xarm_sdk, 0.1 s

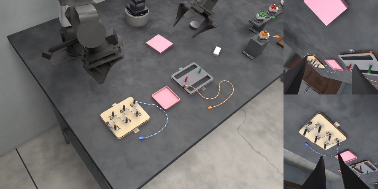R 332 -327 141, 29 30 -91, -89 44 -14, 24. L 250 38 110, 13 -64 -75, 69 61 -40, 75. Camera 743 -493 651, -48 37 -80, 53 84 7
right.set_servo_cartesian([332.1, -327.2, 141.3, -170.9, 23.2, -112.5])
right.set_gripper_position(272)
left.set_servo_cartesian([250.1, 37.9, 109.9, -152.0, 31.4, 147.1])
left.set_gripper_position(850)

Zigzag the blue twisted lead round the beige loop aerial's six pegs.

finish()
